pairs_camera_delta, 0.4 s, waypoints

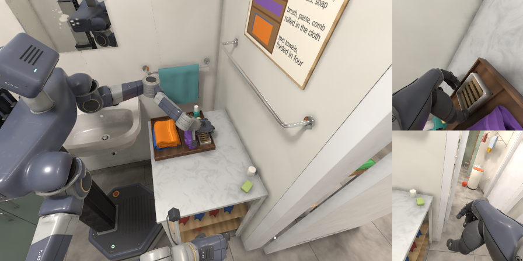R 56 334 585, 14 29 95, 99 -8 -12, 34, tips 15 13 125, 15 80 125, 6 43 74, -10 40 66, -21 39 60. L 41 13 1065, -10 29 95, -97 17 -15, 56, tips 15 -11 125, 24 -82 125, 7 -82 125, -10 -41 65, -22 -40 58. Base. Camera 850, -1 -67 -74

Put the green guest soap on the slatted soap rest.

R: position x=+0 y=+0 z=+0 rotation rx=-0.1 ry=-0.1 rz=+0.0 grip=-1 thumb thumb_x=+0 thumb_y=+0 thumb_z=+0 index index_x=+0 index_y=+0 index_z=+0 middle middle_x=+0 middle_y=+0 middle_z=+0 ring ring_x=+0 ring_y=+0 ring_z=+0 little little_x=+0 little_y=+0 little_z=+0 | L: position x=+0 y=-20 z=-23 grip=+1 thumb thumb_x=+0 thumb_y=+0 thumb_z=+0 index index_x=+0 index_y=+0 index_z=+0 middle middle_x=+0 middle_y=+0 middle_z=+0 ring ring_x=+0 ring_y=+0 ring_z=+1 little little_x=+0 little_y=+0 little_z=+1 | base forward=+0 left=+0 turn_left=+0.0
